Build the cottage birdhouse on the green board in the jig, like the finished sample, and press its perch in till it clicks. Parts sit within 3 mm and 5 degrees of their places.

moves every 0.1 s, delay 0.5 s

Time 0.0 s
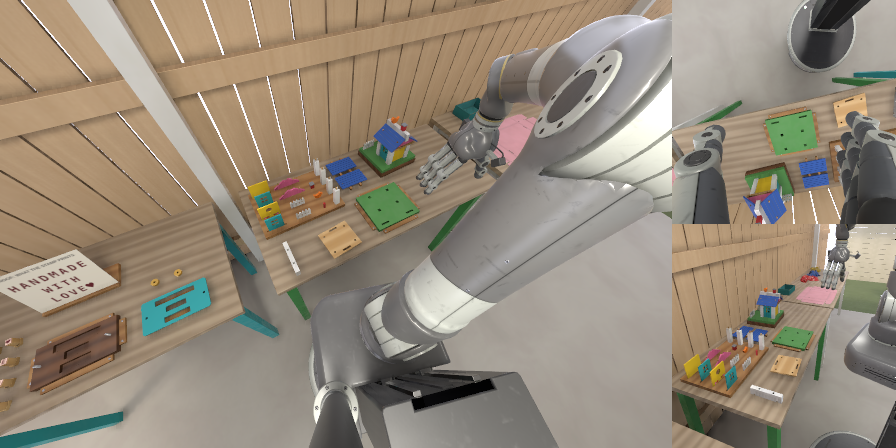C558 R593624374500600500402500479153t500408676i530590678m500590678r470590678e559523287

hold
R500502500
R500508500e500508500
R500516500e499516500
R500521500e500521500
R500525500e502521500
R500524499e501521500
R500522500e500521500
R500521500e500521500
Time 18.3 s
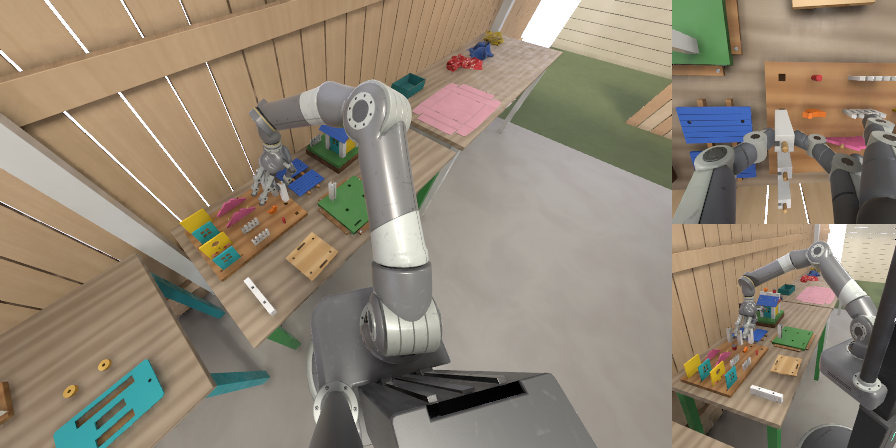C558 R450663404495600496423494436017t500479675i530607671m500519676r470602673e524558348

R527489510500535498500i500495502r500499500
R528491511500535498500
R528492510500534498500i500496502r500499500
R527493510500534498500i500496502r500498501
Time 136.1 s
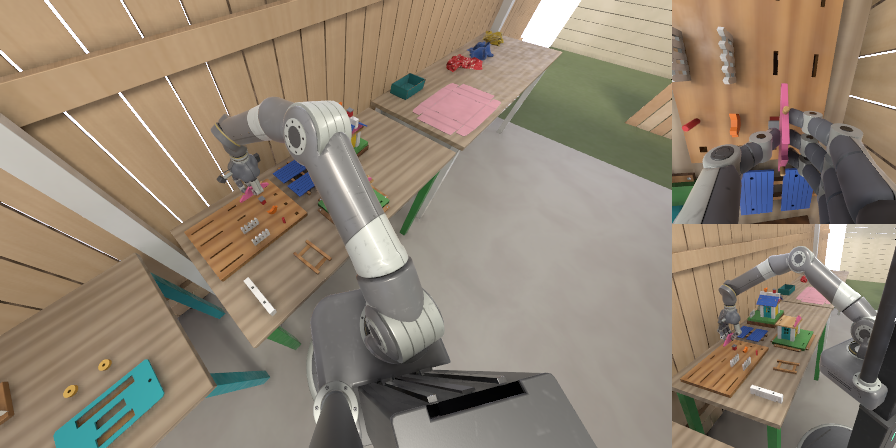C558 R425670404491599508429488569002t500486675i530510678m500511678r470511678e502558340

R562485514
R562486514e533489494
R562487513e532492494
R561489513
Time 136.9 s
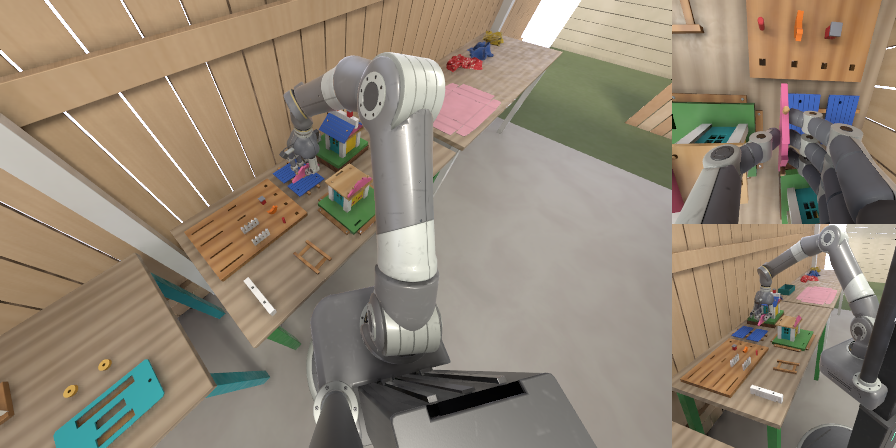C558 R480655416492599508429488569002t500486675i530510678m500511678r470511678e533543334

R507514502
R502510500
R500506499
R499504500
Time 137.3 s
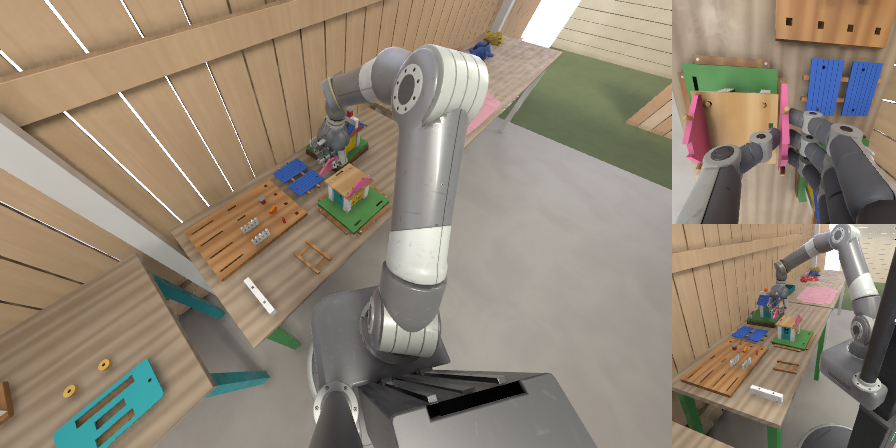C558 R504652422492599508429489569002t500486675i530510678m500511678r470511678e542542333

hold
R500501500
hold
hold
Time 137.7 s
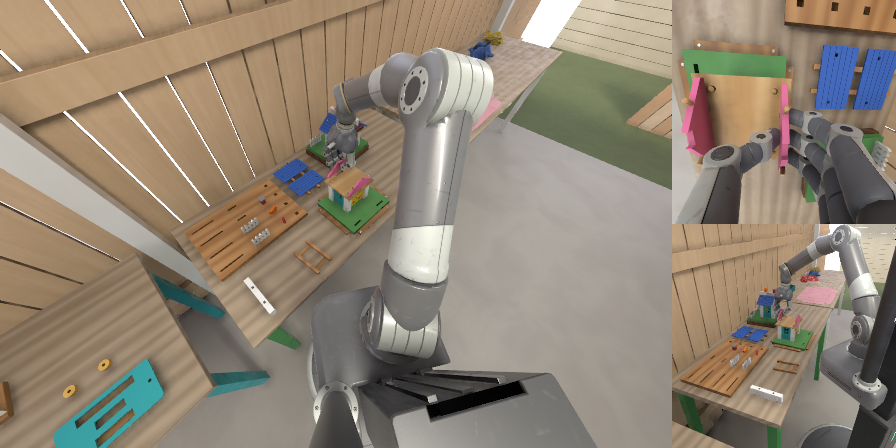C558 R507658422492599507429489569002t500486675i530510678m500511678r470511678e543543335

R499504501499501500500
R499507501498501499500
R499508501
R500505501
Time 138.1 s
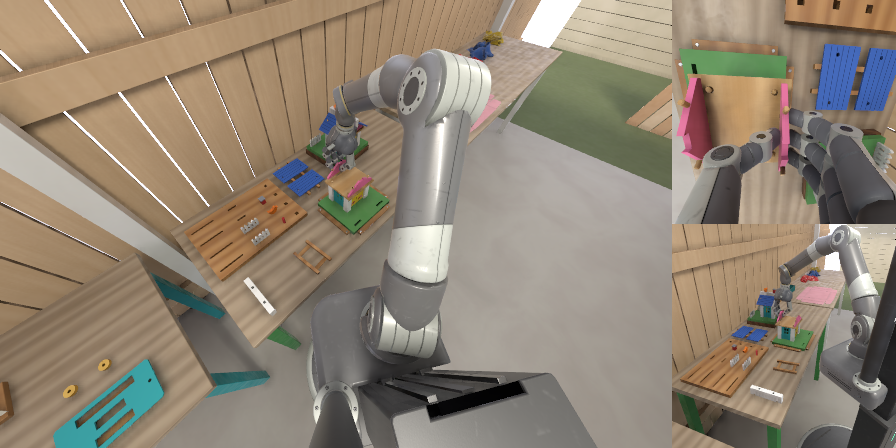C558 R507659422492599508429489569002t500486675i530510678m500511678r470511678e543544335

R501503500
R500503500
R500504500
R500503500
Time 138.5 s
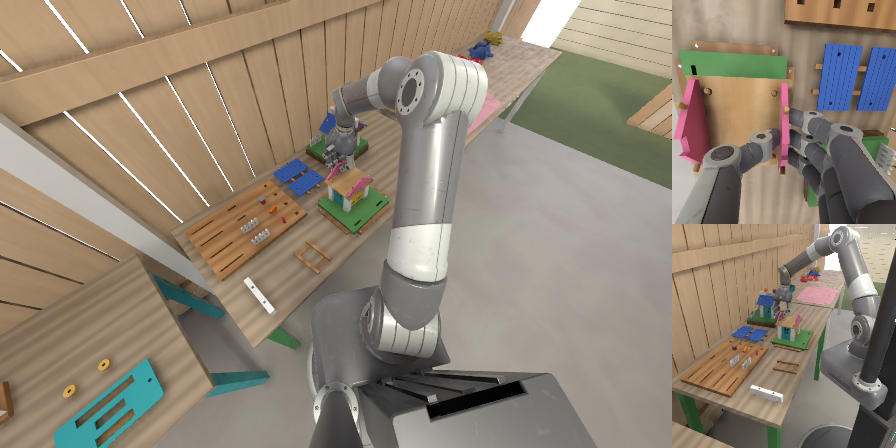C558 R507661422493600506429491570002t500486675i530510678m500511678r470511678e542545337

hold
hold
Rt500514494i500492497m500492497r500492497
Rt500499500i500499500m500499500r500499500
